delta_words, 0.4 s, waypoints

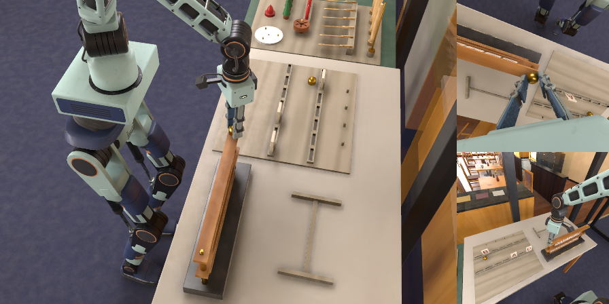R 16 936 850, 0 100 0, -38 0 93, 27. Base. Camera 1145, 0 77 63, 100 0 0

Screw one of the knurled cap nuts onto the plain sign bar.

R near 3 tipnear 1 cw 51 close 26 B500500500
